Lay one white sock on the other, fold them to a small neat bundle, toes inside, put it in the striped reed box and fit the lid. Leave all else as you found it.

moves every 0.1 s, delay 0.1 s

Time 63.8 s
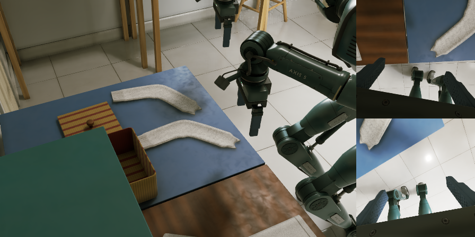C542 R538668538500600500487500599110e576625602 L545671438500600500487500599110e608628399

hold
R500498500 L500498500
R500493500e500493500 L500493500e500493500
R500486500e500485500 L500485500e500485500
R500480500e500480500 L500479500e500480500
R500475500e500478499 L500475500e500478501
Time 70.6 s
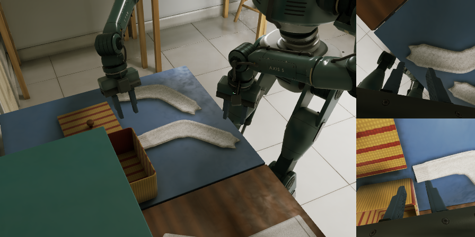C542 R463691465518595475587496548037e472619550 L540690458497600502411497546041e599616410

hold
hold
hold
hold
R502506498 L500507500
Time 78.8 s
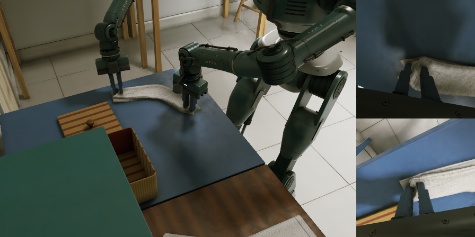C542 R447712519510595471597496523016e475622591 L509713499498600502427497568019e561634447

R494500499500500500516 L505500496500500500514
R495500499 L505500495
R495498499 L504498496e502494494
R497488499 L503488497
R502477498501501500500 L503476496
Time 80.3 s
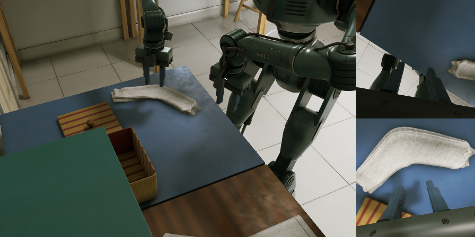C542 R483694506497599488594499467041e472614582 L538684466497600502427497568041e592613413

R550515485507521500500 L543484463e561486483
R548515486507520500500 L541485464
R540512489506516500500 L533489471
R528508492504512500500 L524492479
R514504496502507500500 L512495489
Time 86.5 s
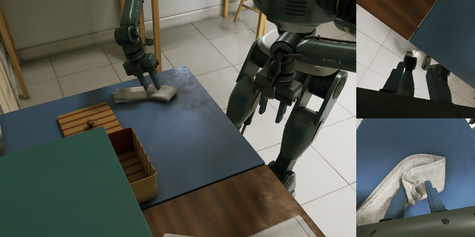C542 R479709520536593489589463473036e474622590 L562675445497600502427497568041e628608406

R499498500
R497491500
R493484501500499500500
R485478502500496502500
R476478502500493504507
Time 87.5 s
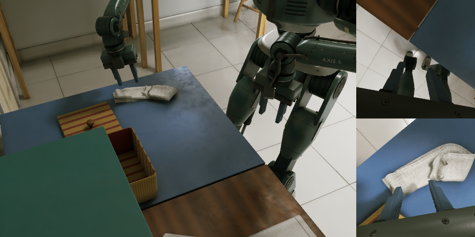C542 R455701518518598499598482506049e472618584 L562675445497600502427497568041e628608406

R472503496500486509500
R485501498500493505500
R495500499500498502500
hold
hold
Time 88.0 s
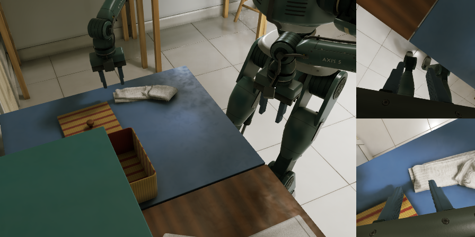C542 R445701517507600501597493523049e471618579 L562675445497600502427497568041e628608406

hold
hold
R502507500
R503514499
R504521499
R504523498500499500500
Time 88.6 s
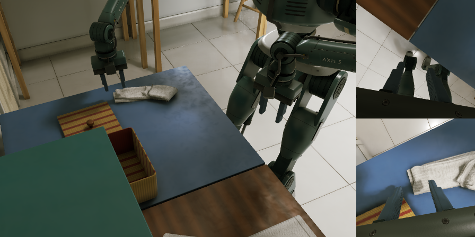C542 R446705517507600501597493523049e471619578 L562675445497600502427497568041e628608406

R503521499
R500516500
R500512500
R500508500500500500492
R501504500
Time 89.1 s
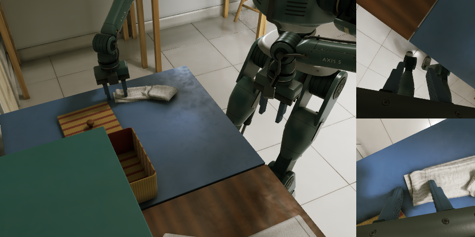C542 R446714516507600502597493524049e471624575 L562675445497600502427497568041e628608406

R503504501500500500484
R506504502
R505504502500500500486
R506505502
R506505502500500501490
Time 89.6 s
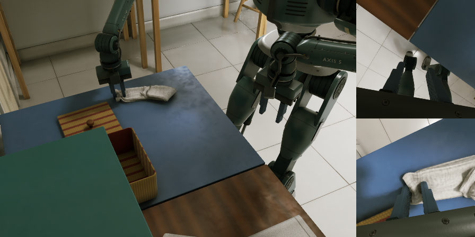C542 R449714516507600501597493524019e471624576 L562675445497600502427497568041e628608406

R507505503500500500491
R506505503500500500494
R506505503501500500495
R506505503
R505505502
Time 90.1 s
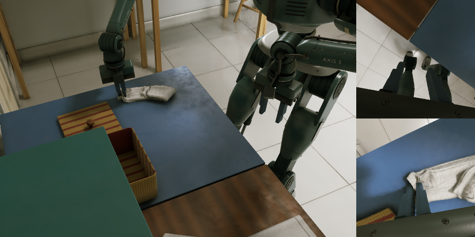C542 R451714517506600501597494524005e472623578 L562675445497600502427497568041e628608406

R504505502
R503500502500501500490
R504493502501503502500
R506481502501506505500
R509471502501508508500
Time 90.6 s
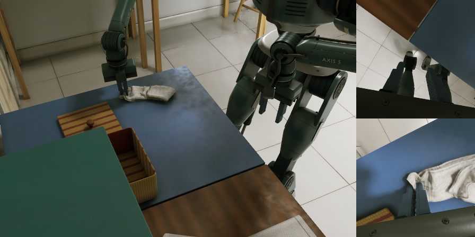C542 R453712518504600502598496521004e472622579 L562675445498600502427497568041e628608406

R515469504501510510500
R520474505501511510500
R519481505501509508500e502490510
R515488504501506506500e501493505
R508495502501503503500e500496501
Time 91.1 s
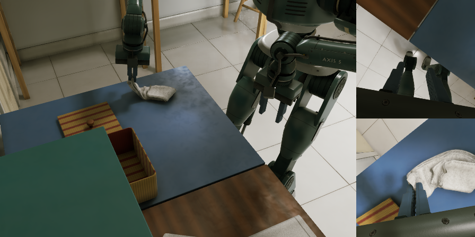C542 R461698520488599504599512504004e473616587 L562675445497600502427497568041e628608406

R502499500
hold
R500500500
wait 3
R501501500
hold
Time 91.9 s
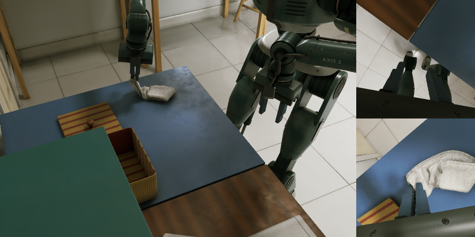C542 R463698520487599505599513503004e473615587 L562675445497600502427497568041e628608406

hold
hold
R506498502500502503500
R513497503500505505500
R521498502499507507500
R526501500499508509500
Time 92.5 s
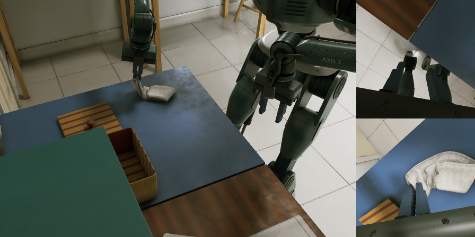C542 R465697521483598505599517499004e473615588 L562675445497600502427497568041e628608406

R527507498500509510500
R526512496500510510500
R523517495499509509500
R520520495499507508500
R515516497499504505500
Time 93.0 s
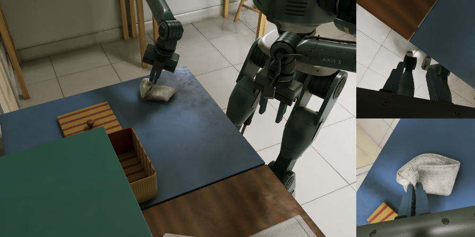C542 R479702519467594508593533484004e471619579 L562675445497600502427497568041e628608406

R510509498499502502531
R505504499
hold
R500500500
hold
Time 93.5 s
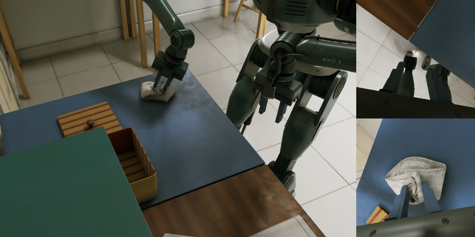C542 R484706518463593508590538480029e471624574 L562675445497600502427497568041e628608406

hold
R500498500
R503491499
R507483498500499500509
R509477498501494499500
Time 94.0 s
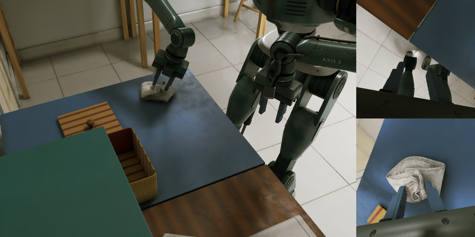C542 R485704518464593508591537480035e471623574 L562675445497600502427497568041e628608406

R509475498502486497520e499483504
R505482499504474494500
R502491500506464491522
R501496501506459490500
R500497501506457490523
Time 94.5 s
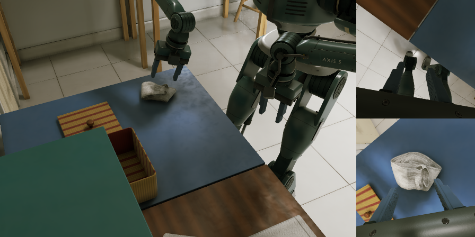C542 R488695518472596500593528523073e471616579 L562675445497600502427497568041e628608406

R500497501507457490500
R500496501507457490523e503489512 Le500499500
R501496502506457490500e503490508
R501496503506458490510e502493505
R500497502505465492500e500494502
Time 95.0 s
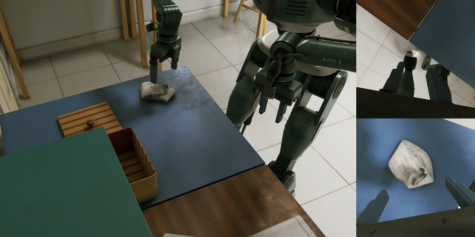C542 R488693519492600497551507586110e473611587 L562675445497600502427497568041e628607406

R500497502503475494500
R500499501502487497500
hold
hold
R500500500500500500500
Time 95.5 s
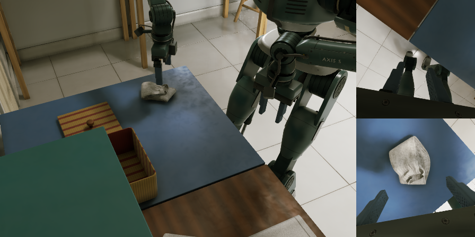C542 R488692519500600500522500598110e473609588 L562675445497600502427497568041e627607406

hold
R499501500
R496506501
R492513501
R487521501
R485527501
R489528501
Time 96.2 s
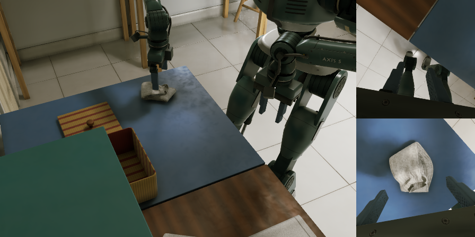C542 R484699519500600500522500598110e473611587 L562675445497600502427497568041e627607406

R494525500
R498524500
R499523500
R500519500
R500513500
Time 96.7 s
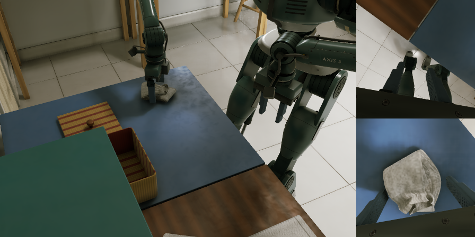C542 R482712520500600500522500598110e472617583 L562675445497600502427497568041e627607406

R500507500
hold
R500500500500500500460
R500500500500500500460
R500500500500500500460
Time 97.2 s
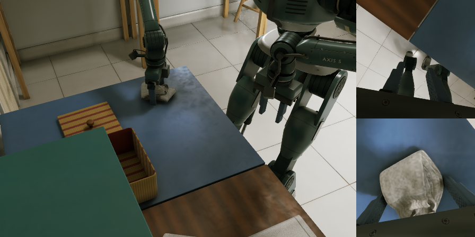C542 R482715520500600500522500598100e472618582 L562675445497600502427497568041e627607406

R500500500500500500460
R500500500500500500490
R500500500500500500490
R500500500500500500490
R500501500500500500490
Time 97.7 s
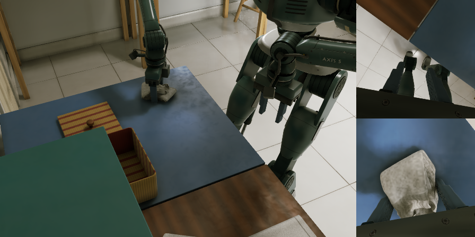C542 R482715520500600500522500598068e472618582 L562675445497600502427497568041e627607405

R500501500500500500490
R500500500500500500490
R500500500500500500490
R500500500500500500490
R500500500500500500490
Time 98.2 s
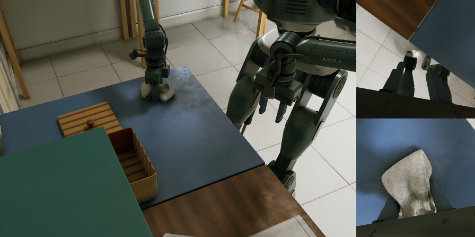C542 R482715520500600500522500598050e472618582 L562675445497600502427497568041e627607406

R500500500500500500490
R500500500500500500490
R500500500500500500490
R500500500500500500497
hold
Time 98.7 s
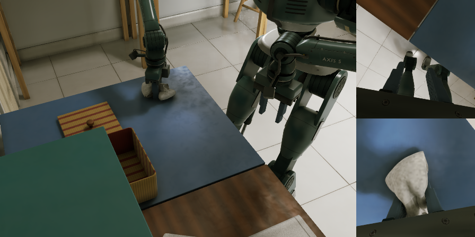C542 R482715520500600500522500598028e472618582 L562675445497600502427497568041e627607406

R500499500
R500494500
R500486499e500492504
R500476498e500488504
R499469497e500484506
R497463491e501485503
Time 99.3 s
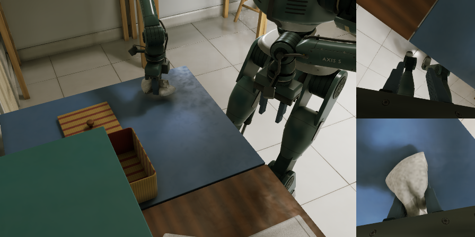C542 R482709519500600500522500598028e472615583 L562675445497600502427497568041e627607406

R495459484
R495458479
R495458478
R495465482
R496476488
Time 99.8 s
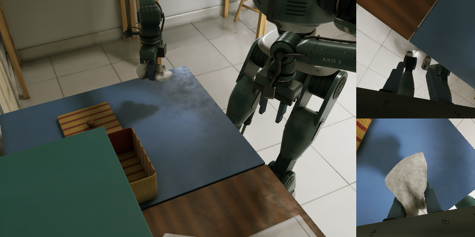C542 R479687511500600500522500598028e472607582 L562675445497600502427497568041e628608406

R498488494
hold
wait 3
R500500500
hold
hold
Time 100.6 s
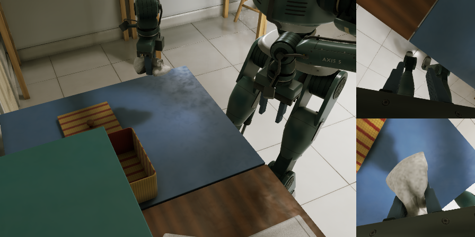C542 R478680508500600500522500598028e472605580 L562675445497600502427497568041e628608406

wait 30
B500500502
B500501504
B501501507
B501500509
B501500512
B502501514
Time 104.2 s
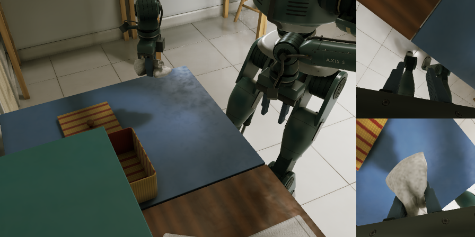C542 R479680505500600500520500598028e471605577 L564675444497600502426497567041e630608406

B502501515
B502501516
B502501516
B502501517
B502501516
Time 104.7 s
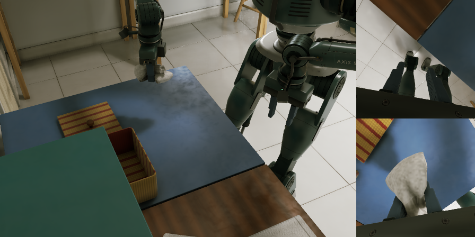C542 R480680498500600500514500599028e468605569 L568675441497600502422497563041e637608407

B502501516
B502501515
B501500513
B501500510
B501500508
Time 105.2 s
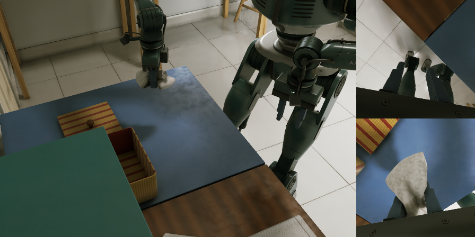C542 R482680490500600500509500600028e466605560 L573675438497600502419497558041e644608409

B501501506
B501501504
B501500505
B502500515
B503502532
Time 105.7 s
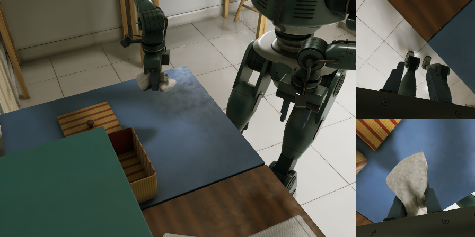C542 R483680487500600500506500600028e465605557 L575675437497600502417497556041e646608409

B506503549
B507504559
B507504562
B507503556
B506502544
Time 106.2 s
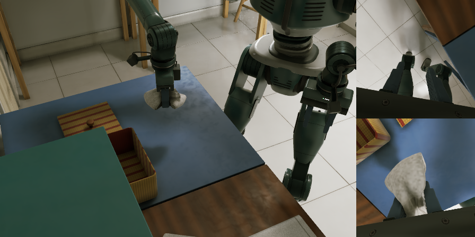C542 R492681464500600500489500599028e462605530 L592675432497600501409497541041e666608417

B503501527
hold
hold
hold
hold
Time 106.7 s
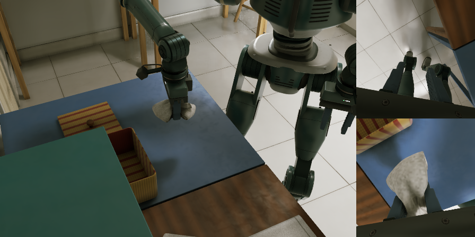C542 R498680454500600500480500598028e462605517 L600675431497600501405497532041e676608422

hold
hold
hold
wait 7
R493500495500499500500
R484500488500498500500
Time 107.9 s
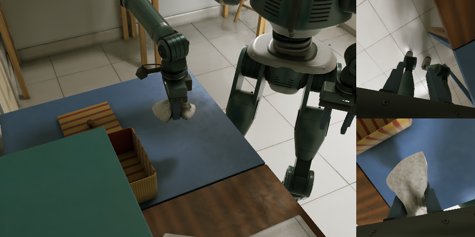C542 R497680454500600500480500598028e462605517 L600675431497600501405497532041e676608422

R473500479500496500500
R462500471500494500500
R456499466500493500500
R453499464500493500500
R453500463500493500500
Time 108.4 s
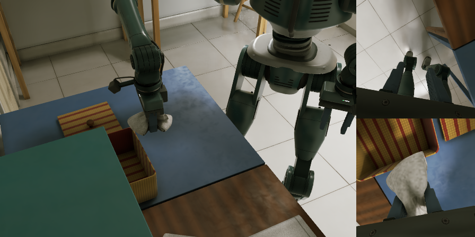C542 R479680440500600501470500596028e463606512 L600675431497600501405497532041e676608422

R454500464499493501500
R460504469499494501500
R468509476499495501500
R480512485
R490511492
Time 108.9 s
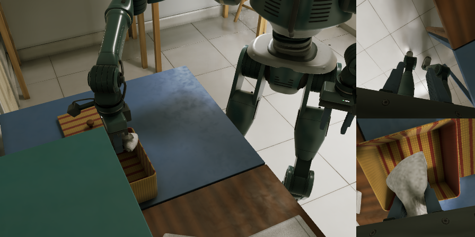C542 R458683424500600500460500592028e470611497 L600675431497600501405497532041e676608422

R497506497500499500500
hold
hold
hold
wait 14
R500510500
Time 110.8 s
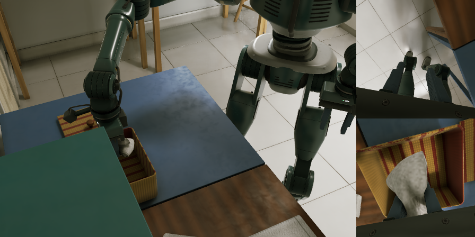C542 R457685423500600500459500591028e471613494 L600675431497600501405497532041e676608422

R500521500e503507496
R500534500
R499542499
R499543500
R500535500
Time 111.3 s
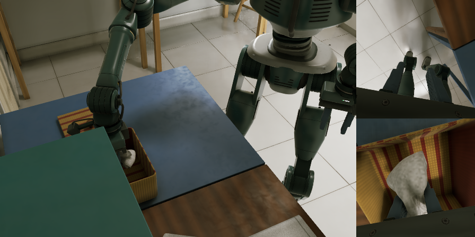C542 R457699423500600500459500591028e474620492 L600675431497600501405497532041e676607422

R500524500
R500514500500500501540
R500506500500500501540
R500502500500500500540
R500500500500500500536
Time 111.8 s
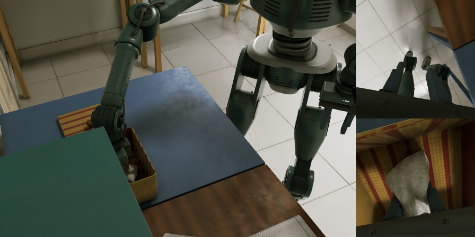C542 R457711423500600500459500591039e477626489 L600675431497600501405497532041e676607422

hold
hold
hold
hold
R500498500
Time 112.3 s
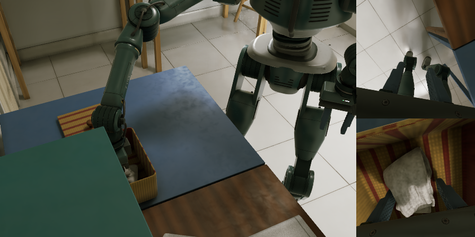C542 R457711423500600500459500591075e477627489 L600675431497600501405497532041e676607422

R500490500
R500482500500500500487
R501477501
R503477502500500500473
R504482502
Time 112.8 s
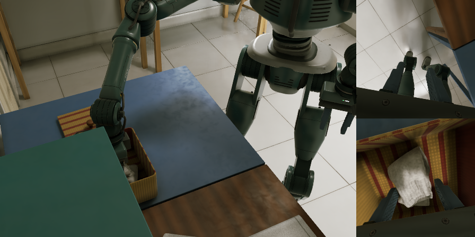C542 R457704423500600500459500591064e475622491 L600675431497600501405497532041e676607422

R505489502500500500478
R506496502
R506502503500500499486
R506508503
R505513502
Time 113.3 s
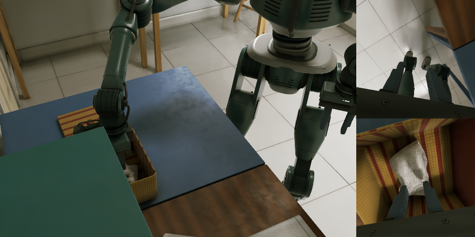C542 R460699424500600500459500591025e472619494 L600675431497600501405497532041e676607422

R504518501
R502521500
R500520501
R500514500
R500503500
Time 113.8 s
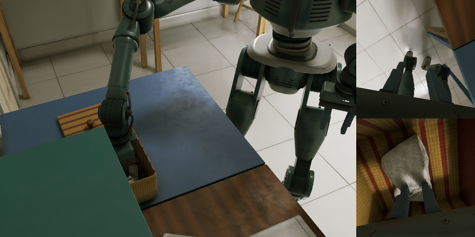C542 R461708425500600500459500591024e473624493 L600675431497600501405497532041e676607422

R501492500500500501504
R500476500
R500462500500500500518e492477507
R500451500e492471507
R500449500
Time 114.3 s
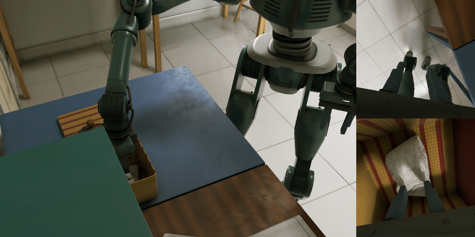C542 R462700425499600500459500591037e472619495 L600675431497600501405497532041e676608422

R500456500
R500469500
R500484500
R500495500
hold
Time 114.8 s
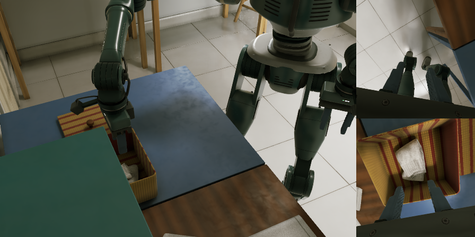C542 R462680425500600500459500591045e469609498 L600675431497600501405497532041e676607422

hold
hold
R496501507
R490501517500500500506
R480501530
R473502541500500500508
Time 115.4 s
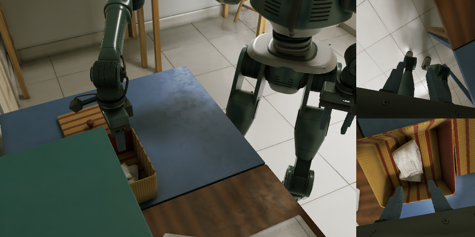C542 R460681428500600500459500591047e468609501 L600675431497600501405497532041e676607422

R470502548
R469502550500500500505
R468502551
R468504550
R471509547
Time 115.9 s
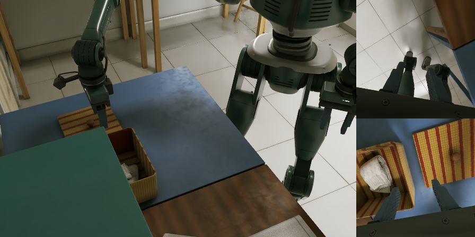C542 R444682453499600499459500591060e460609525 L600675431497600501405497532041e676607422

R475515542
R480523534
R486529525
R491527516
R495518509
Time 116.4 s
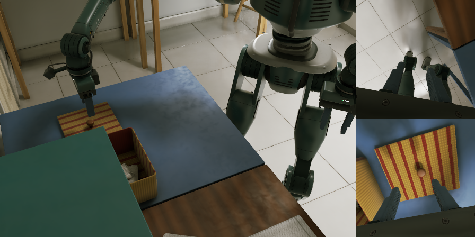C542 R431691473500600500459500591060e459612539 L600675431497600501405497532041e676607422

R498508504
hold
R500500500
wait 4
R500500499
hold
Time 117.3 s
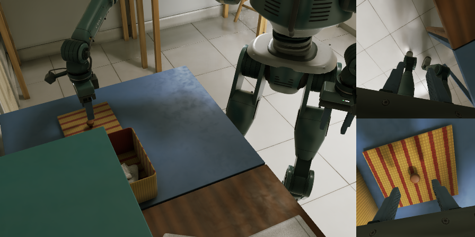C542 R430696476500600500459500591060e459614540 L600675431497600501405497532041e676607422

hold
hold
R499506499
R498512499
R498519499
R498522498500500500490e500505489
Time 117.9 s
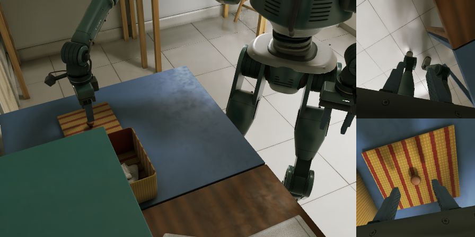C542 R430699475500600500459500591060e459615538 L600675431497600501405497532041e676607422

R499521498e500504488
R499517499
R500514501
R500510500
R500505499
